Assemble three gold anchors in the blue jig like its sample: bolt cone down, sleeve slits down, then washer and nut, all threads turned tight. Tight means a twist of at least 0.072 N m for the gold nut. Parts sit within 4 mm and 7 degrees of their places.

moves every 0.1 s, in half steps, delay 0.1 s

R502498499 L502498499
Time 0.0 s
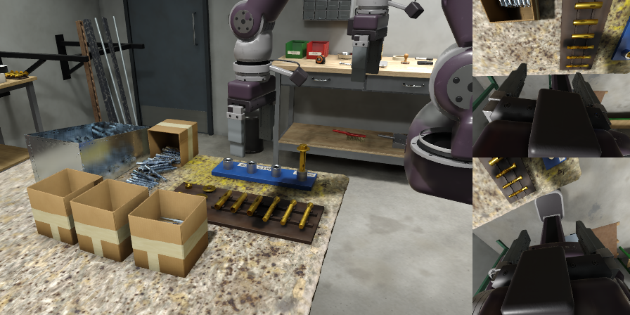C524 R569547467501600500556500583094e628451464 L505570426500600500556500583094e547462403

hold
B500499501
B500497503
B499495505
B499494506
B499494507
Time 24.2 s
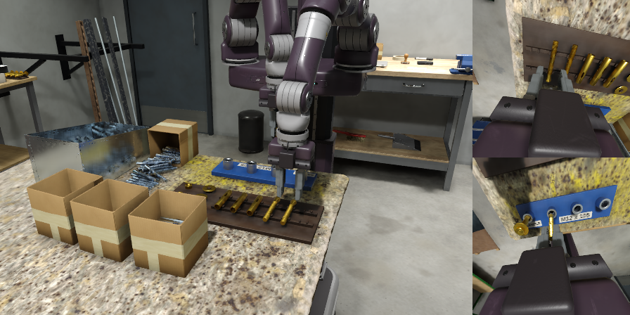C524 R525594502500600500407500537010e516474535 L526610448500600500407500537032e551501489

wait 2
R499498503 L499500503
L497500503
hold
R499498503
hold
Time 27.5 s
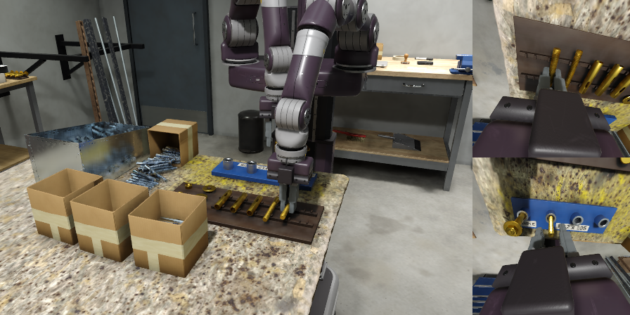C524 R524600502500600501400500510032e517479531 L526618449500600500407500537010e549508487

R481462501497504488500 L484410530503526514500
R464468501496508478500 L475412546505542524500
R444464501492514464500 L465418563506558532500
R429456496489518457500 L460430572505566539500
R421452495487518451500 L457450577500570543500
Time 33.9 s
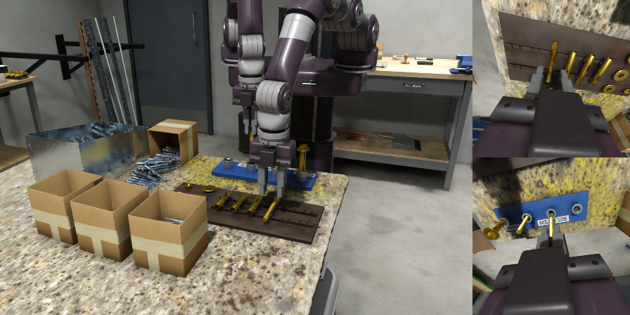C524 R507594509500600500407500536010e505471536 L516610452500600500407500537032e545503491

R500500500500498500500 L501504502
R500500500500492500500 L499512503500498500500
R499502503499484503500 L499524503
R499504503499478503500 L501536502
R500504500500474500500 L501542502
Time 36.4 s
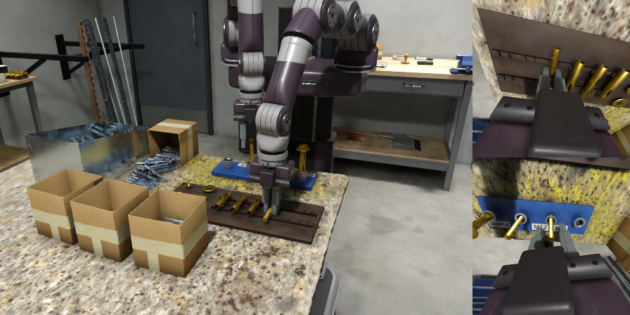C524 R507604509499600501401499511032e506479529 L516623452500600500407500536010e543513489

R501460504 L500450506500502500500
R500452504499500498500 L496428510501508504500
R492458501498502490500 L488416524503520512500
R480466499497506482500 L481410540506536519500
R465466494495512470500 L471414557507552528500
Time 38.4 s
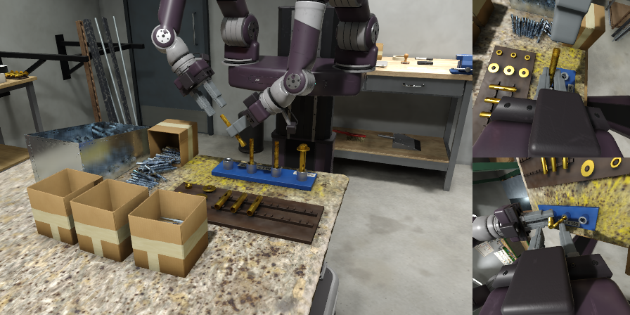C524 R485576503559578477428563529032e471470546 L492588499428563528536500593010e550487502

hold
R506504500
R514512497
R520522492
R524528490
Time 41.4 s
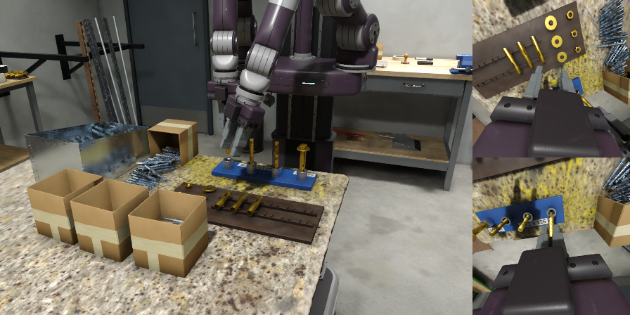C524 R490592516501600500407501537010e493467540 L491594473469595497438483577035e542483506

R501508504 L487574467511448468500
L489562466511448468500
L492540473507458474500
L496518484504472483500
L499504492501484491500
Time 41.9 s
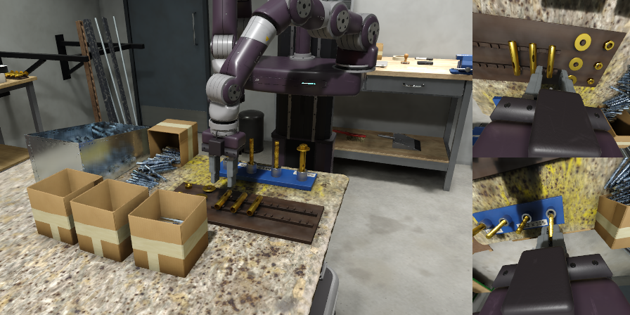C524 R490594516500600500407500537010e493469538 L487610465498600500409498541035e531508501

hold
R501498502 L501498502
hold
hold
R502498499501498502500 L503502501
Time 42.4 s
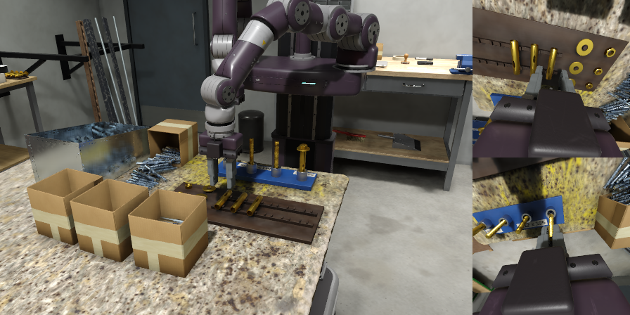C524 R490594517500600500407500537010e493469538 L487610464500600499407501537035e530512501

R503498501501494502500 L503508503501498502500
R503500501500488500500 L502520506
R502502499500480500500 L501534504
R502502499500476500500 L503540501
R502504499498474501500 L503542501500500500500
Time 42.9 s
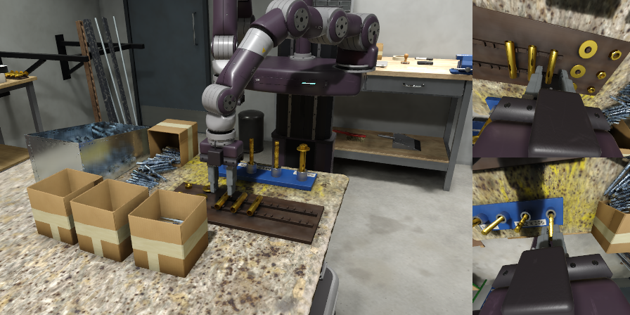C524 R490595516500600500403500525010e493470537 L487616464500600500407500536035e529516500

R502506499499478503500 L501534502
R502510499501486502500 L501522504
R502516499500492500500 L503510503
R503522501
R501526502
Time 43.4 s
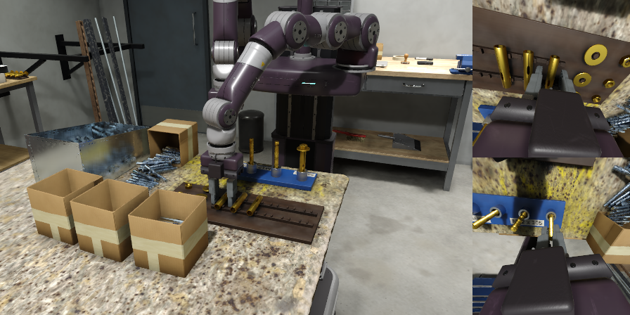C524 R490598516500600500401500511010e493472535 L487623464500600500407500536035e528523500

R500524500
R502518499
R502510499
R501504502
R501502502
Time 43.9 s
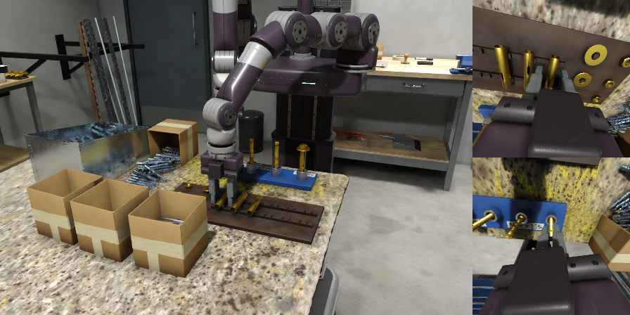C524 R490604516500600500401500511010e492477531 L487623464500600500407500536035e528522500

hold
hold
R500502500500500500522 L500498500500500500465
hold
hold
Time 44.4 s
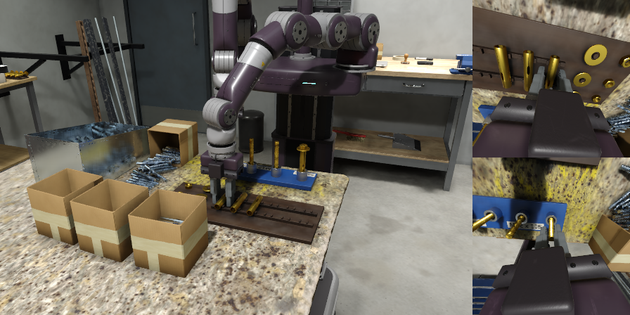C524 R490604515500600500401500511030e492477531 L487623464500600500407500536015e528523500

hold
R501494504 L503496503
R501486504 L503486503
R503474503500500500503 L503470501
R503460503 L501448504501502502500
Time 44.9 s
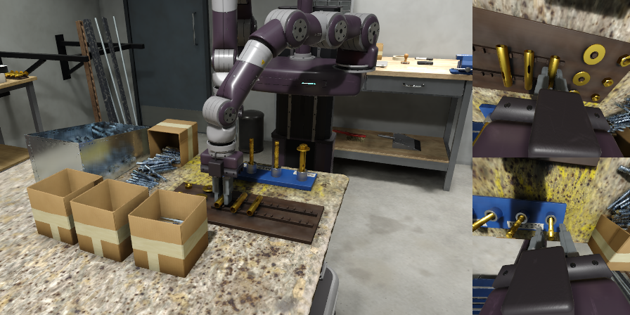C524 R490602516500600500401500511033e492476531 L487621464500600500407500536015e529521500

R503452501500502500500 L501426508501508504500
R501456497498504494500 L504414520504522511500
R499464492496506484500 L507410534506538521500
R497458482495512472500 L507406545506554532500
R497448471491516461500 L508408553505566539500
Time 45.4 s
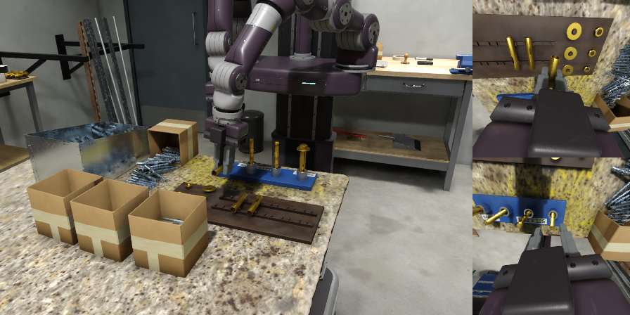C524 R489591514508600498401508515035e491468540 L487600469487599504418487556015e533501502

R497440467488518453500 L508422557501570545500
R497438465487518451500 L510440558495568547500
R494438464489518455500 L510460558489566549500
R494446468489516461500 L509478556486564551500
R496462478491510471500 L509488556481560555500
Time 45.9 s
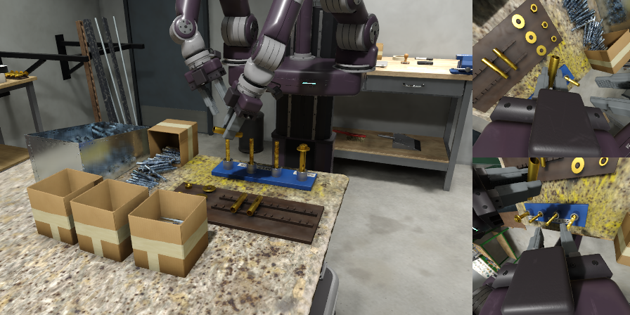C524 R488575504545587483417548528035e480465548 L489584485453587518478469592015e546480506

R500476489495506483500 L509492556475556557500
R501490497499504492500e494502502 L512492551472550554500e513510478
R503496501e494502496 L511492545474542549500e505508485
Re499498496 L507494534480528536500e503518481
L504496520487516522500
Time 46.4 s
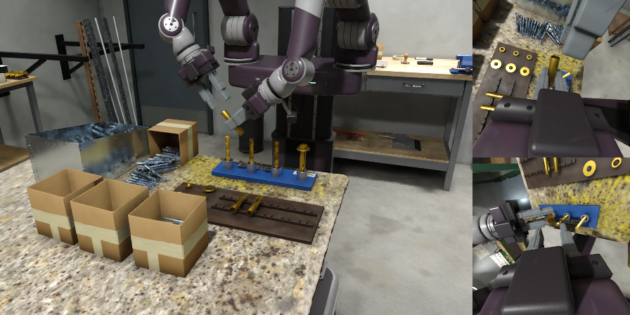C524 R487571502554581478425559530035e476466549 L491582498428563528532494595015e550481502

L504498509
R501500504 L502498506499502503500
hold
hold
R506504500
R511514496
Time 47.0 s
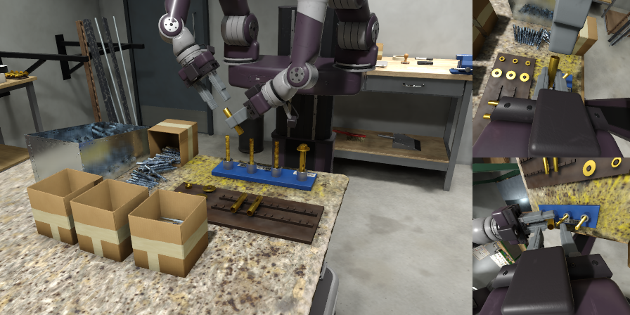C524 R487571502554581478425559530035e476466549 L492582500425559530537500593015e551483501

R519524493
R522528491
R519524493
R514516497499500498465
hold
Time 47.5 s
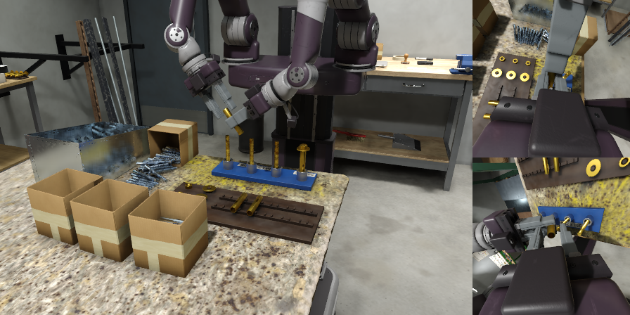C524 R491577500554581478424558530035e476469544 L492582499425559530537500593015e550483501

hold
L503498501
L503498501501500502520
hold
L503498501500500500500
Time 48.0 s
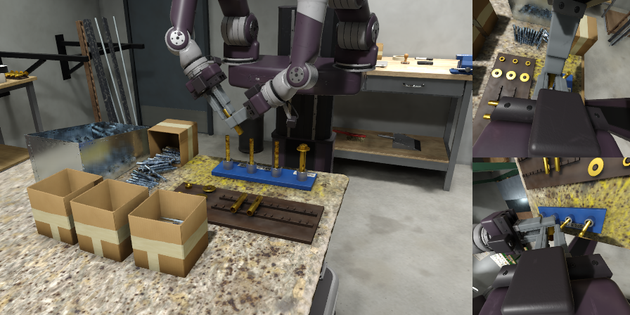C524 R492578499555581478425559530015e476470543 L491582500425559530537500593029e550483501

hold
R503498503 L505498502
L514490499
R501498504501500502500 L527478492
R502496510504500509500 L539468480503494497500
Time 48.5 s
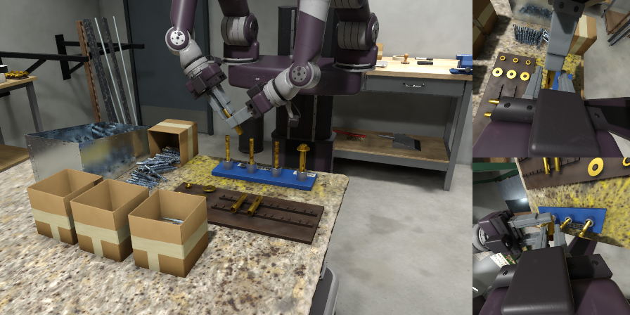C524 R492578500555581478425559530015e476470543 L494580499425559530537500593035e552482501

R501494519507500519500 L543466472505486491500
R500490539514500535500 L527478466508472482500
R498488555520500550500 L506494457512458471500
R494488561525500557500 L495502450516448464500
R492490555523500553500 L494506447516440459500
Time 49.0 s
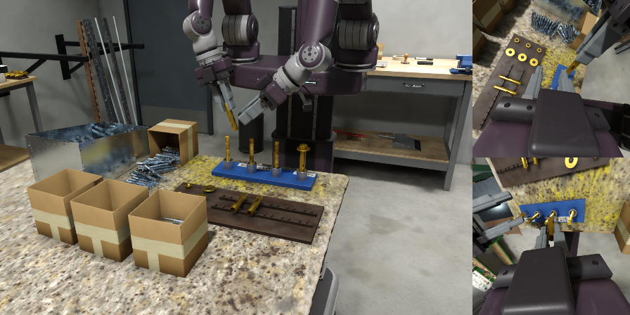C524 R491576509527596489411529535015e486462550 L500575489430569516511488599035e558474504

R494494539516500541500 L491512445516438459500
R496500523508500527500 L492520447516440459500
R496502512506500515500 L493536451515444462500
L494552453512446465500
R501500504 L495564455513446467500
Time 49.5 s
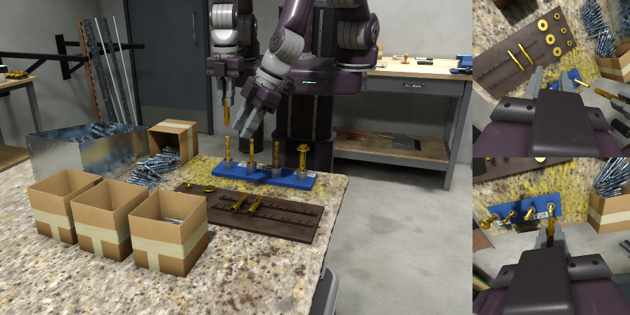C524 R490575516500600500407500537015e495458553 L498582475457590498453480586035e551474508

L494578457513446467500
L496588458512446465500
L497586460514446464500
L499574466511452468500
L501550476506466476500
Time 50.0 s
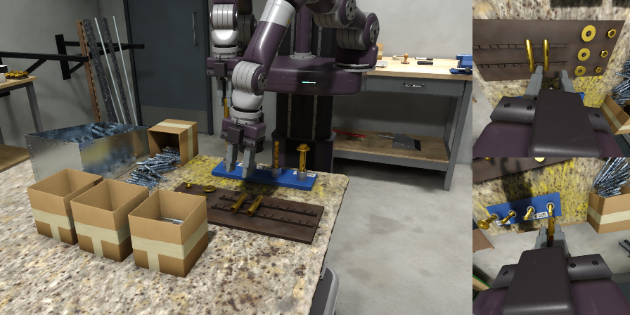C524 R490576516500600500407500537015e496458553 L496604463491600498413493549035e538495500

L503528486503478486500
L502512495
hold
hold
hold
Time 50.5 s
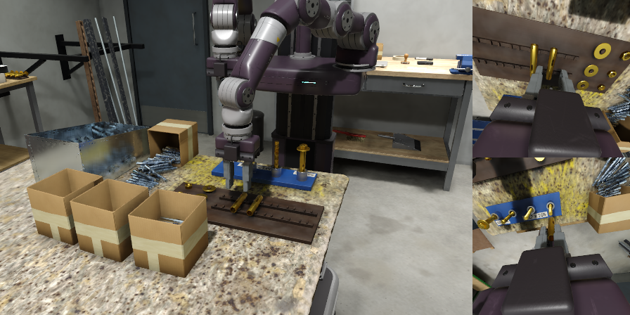C524 R490576516500600500407500537015e496458553 L496610460500600500407500537035e534508497

hold
R502502499
R503510501
R503518501
R502524499498500501500
R502520499
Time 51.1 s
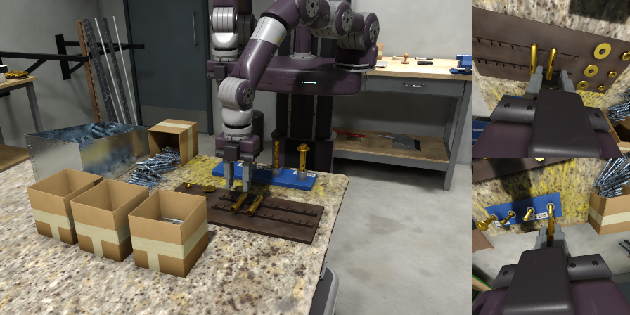C524 R490578516500600500407500537015e495459551 L496610460500600500407500537035e534508497

R503514501
R503508501
R500504500
R500504500
R500506500
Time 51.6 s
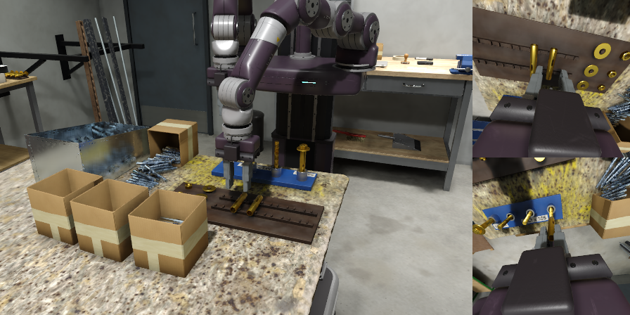C524 R490582516500600500407500537015e495461548 L496610460500600500407500537035e534508497

R503506501
R503504503
hold
hold
R501498502
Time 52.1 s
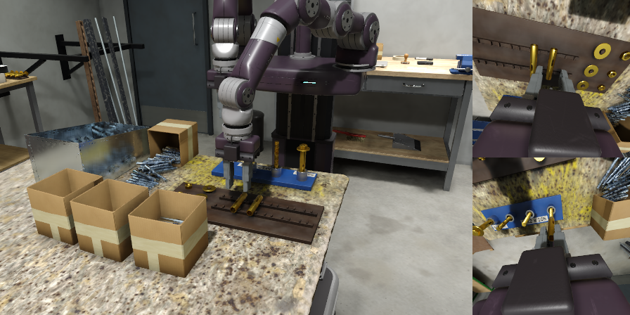C524 R490584516500600500407500537015e495462546 L496610460500600500407500537035e534508497

hold
R503500501
R503506501 L503504503
R501514502 L504512505
R501528502 L502524506
R503540501 L501536502
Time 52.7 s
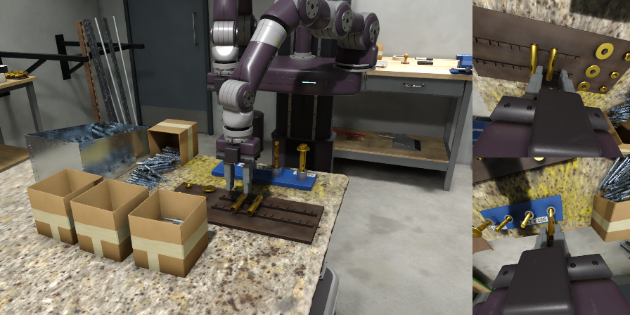C524 R490587516500600500407500537015e494464545 L497612460500600500407500537035e534508497

R502550499 L503540501
R502556499 L503538501
R503552501 L501528502
R501544502 L501516502
R501532502
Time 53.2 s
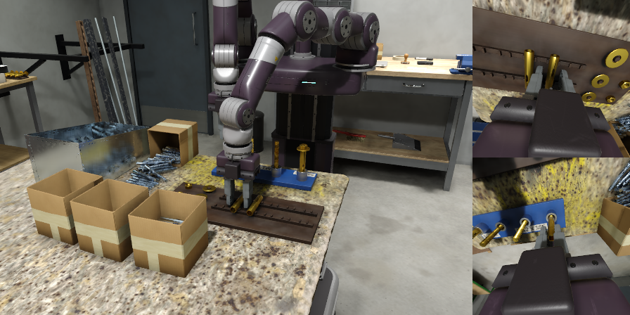C524 R490601516500600500407500537015e493474534 L496622460500600500407500537035e533517496

R503522501 L501500502
R503512501
R500506500
hold
hold
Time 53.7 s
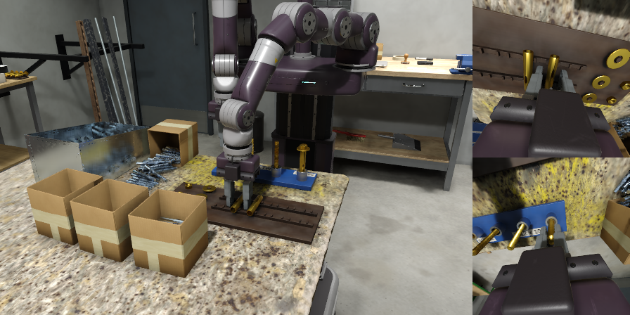C524 R490606516500600500407500537015e492479530 L496623461500600500407500537035e533517496

hold
R503498501498500501520 L503498501500500500465
hold
hold
R501498502500500500500
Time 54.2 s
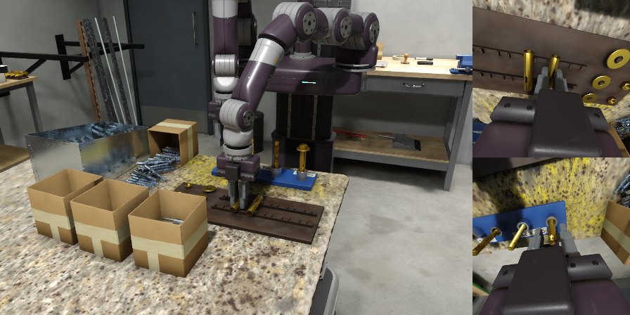C524 R490606516500600499407500537035e492479530 L497623460500600500407500537015e533517496

R501494502 L501492502
R501484504 L501482502
R501468504 L501464504
R503450503 L502444506501498502500
R503446501499500498500 L503426512502488506500
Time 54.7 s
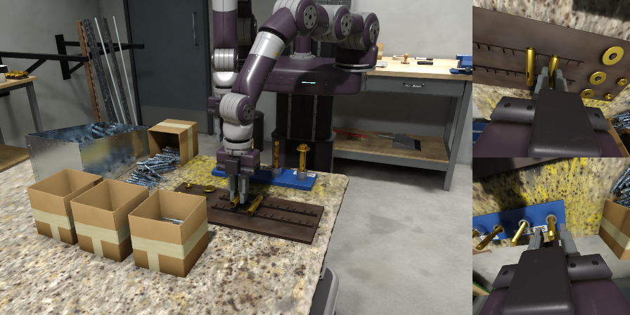C524 R490601516500600499407500537035e492476532 L496617461499600500407500537015e533514497

R504456499499500496500 L504416522503476514500
R506464493494498491500 L505412535508460520500
R507468486486498482500 L506410547514446529500
R511464478480496471500 L505414556520438535500
R514456471474494463500 L507424560525436535500
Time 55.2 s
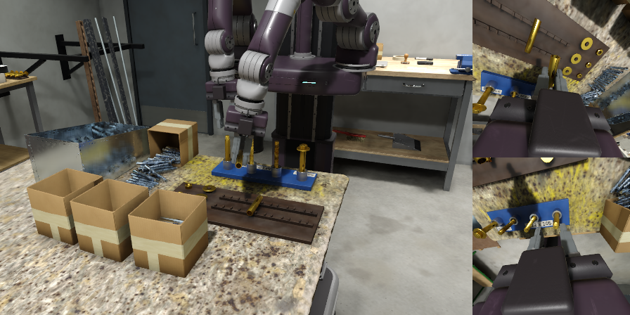C524 R491590513510599492407512535035e491467542 L497594469479598503402479502015e541490501

R516448466469494459500 L507440560531434535500
R514446464467494459500 L507462560537436535500
R512448465469494461500 L508480559542440535500
R511452468473494464500 L508490557544444534500
R509460475477496468500 L506492553545446532500
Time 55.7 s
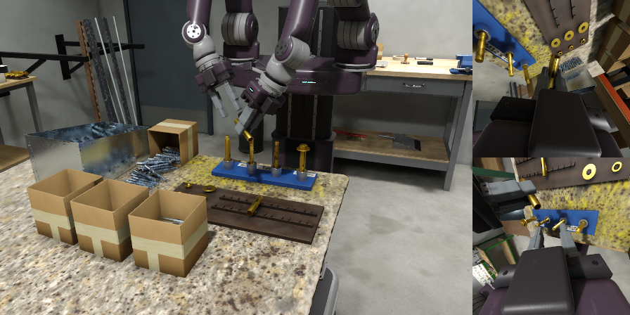C524 R494577504545583468418553522035e484468554 L499583485446583511431463438015e552475506

R507472486485498478500 L507492549545454527500
R505484496493498488500 L506494543539466523500
L505496528526478516500
R503498501 L504498516514488509500
L503498507
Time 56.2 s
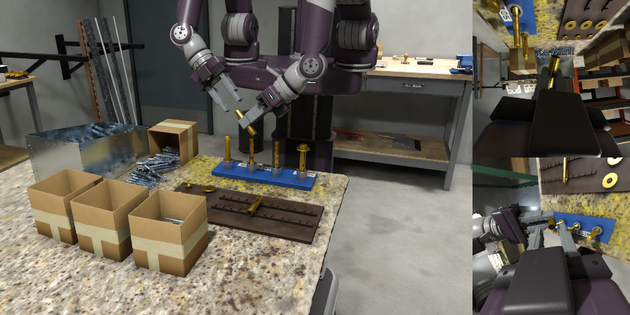C524 R495572501557573461426565514035e481469555 L500582495427566514463478410015e555477504

L501498504503500501500
hold
hold
hold
R506504500
R512512497
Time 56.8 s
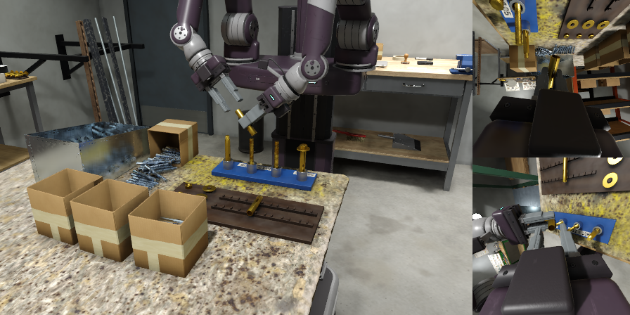C524 R496572500557573461426565515035e481469554 L500581496426565515464479409015e555477503

R517520493
R522524489
R520520490
R513512495498500501465
R506506500
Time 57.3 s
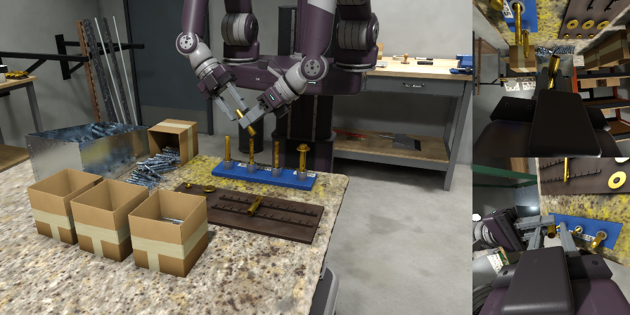C524 R500578498557573461426565514034e481473550 L500581496426565515464479409015e555477503

R503500501
hold
L503498501500500500520
hold
hold
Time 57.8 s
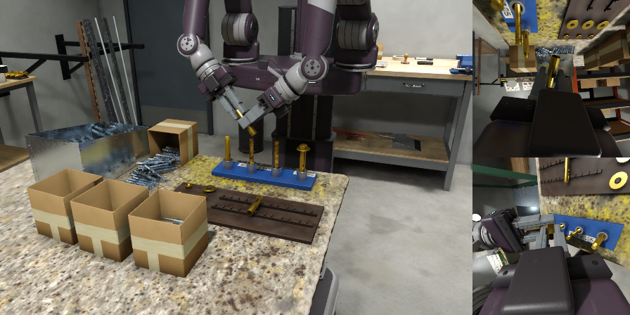C524 R500578498557573461426565514015e481474550 L500582496426565515464479409034e555477503

hold
L503496503
L515486500
R501498504 L529474497
R505498507504500505500 L541464488494508496500
R508496510510502513500 L541464479490520491500
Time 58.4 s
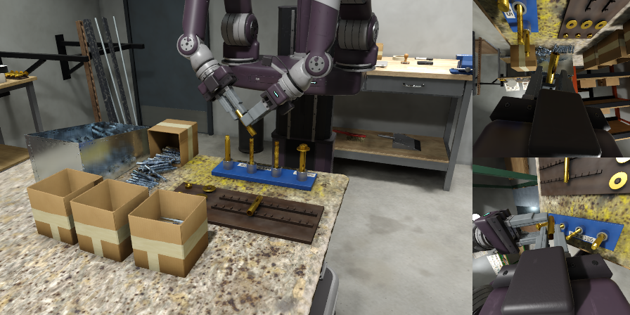C524 R500578498557573461426565514015e481474550 L503579495426565514464479409035e558475504

R514492518518504525500 L525478466481536486500
R518490525529506536500 L508494454473552481500
R519490531534506542500 L498506447468560474500
R517488532535504544500 L495512444466560473500
R519490531532504543500 L495530439464564474500
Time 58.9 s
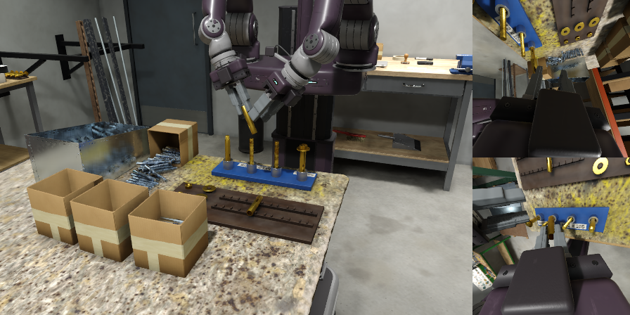C524 R504577503534591476413540528015e492464553 L509575485444579525430471435035e561472504

R517494528529506540500 L497554439464566474500
R511498522523506532500 L496580437463568472500
R506502515515504522500 L496600435461568472500
R501502508507502512500 L494608436462564474500
L492600441464560475500
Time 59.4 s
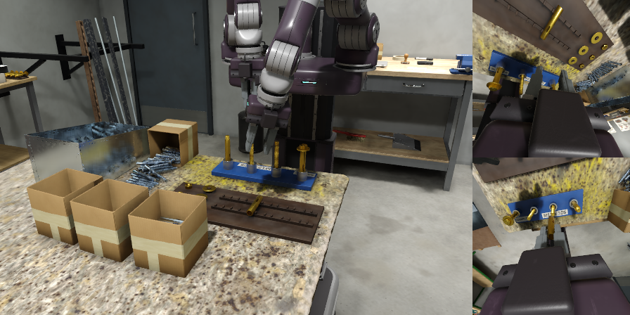C524 R507575509502600498407502537015e503460550 L508592467482597518402482499035e548488497

L494572457473544481500
R502498506 L497546475482528488500
L500522489490514496500
hold
L501500502498502501500
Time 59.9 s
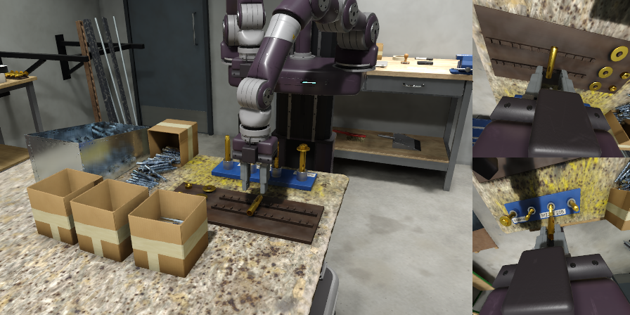C524 R507575509500600499407500537015e504460550 L506610456500600501407500537035e540505494

hold
hold
hold
R501498502
R501500502
R501506502
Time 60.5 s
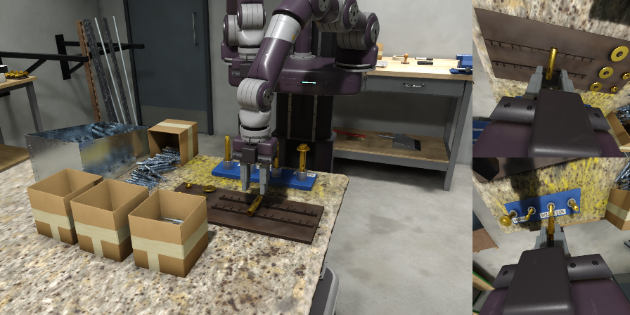C524 R507576509500600499407500537015e504460550 L506610456500600500407500537035e539505494

R501514502
R503522501502500499500
R503524501
R501518502
R501512502
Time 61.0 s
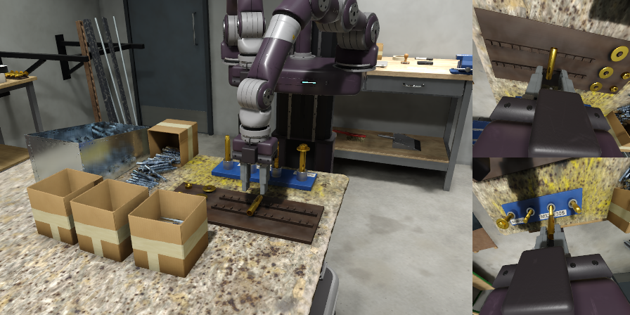C524 R507581509500600501407500537015e504463546 L506610456500600500407500537035e539505494

R501508502
R500504500
R499504498
R500506500
R501506502
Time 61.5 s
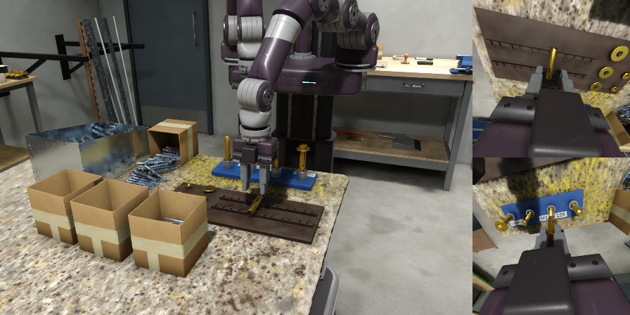C524 R507583509500600501407500537015e504464544 L506610456500600500407500537035e539505494

R501504504
hold
hold
hold
R501506502 L501504504
R501514502 L500512504
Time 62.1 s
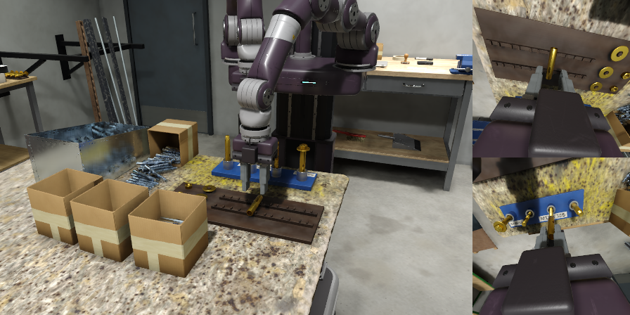C524 R507584509500600500407500537015e504465543 L506610456500600500407500537035e539505494

R501528502 L499526503
R501540502 L501536502
R502552499 L503540501
R502556499 L503540501
R501552502 L501530502
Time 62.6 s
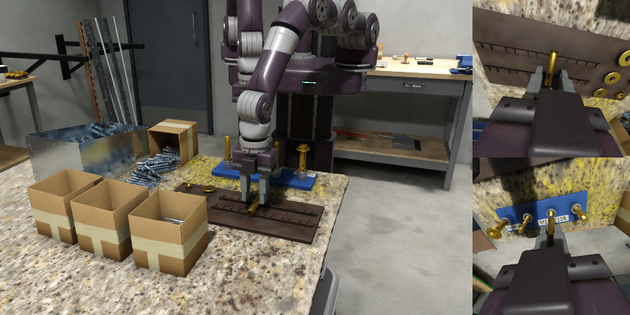C524 R507594509500600501407500537015e505471536 L506618456500600500407500537035e538511493

R501542502 L501516502
R501532502
R500522500 L501500502
R500512500
R502506499
